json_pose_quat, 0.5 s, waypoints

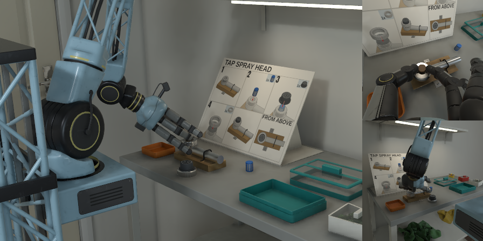R 530 222 85, 73 -29 -62, -34 -94 3, 17, tips 0 -22 175, 30 116 164, 0 18 177, -30 111 168. Camera -428 -1311 628, 51 82 -27, 84 -54 -5
{"arm": {"position": [0.530, 0.222, 0.085], "rotation": [0.088, 0.886, -0.152, 0.430], "gripper": 0.017, "thumb": [0.000, -0.022, 0.175], "index": [0.030, 0.116, 0.164], "middle": [0.000, 0.018, 0.177], "ring": [-0.030, 0.111, 0.168]}}

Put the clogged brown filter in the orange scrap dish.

{"arm": {"position": [0.522, 0.242, 0.112], "rotation": [0.093, 0.889, -0.146, 0.423], "gripper": 0.002, "thumb": [0.000, -0.015, 0.173], "index": [0.030, 0.101, 0.174], "middle": [0.000, 0.008, 0.174], "ring": [-0.030, 0.108, 0.170]}}
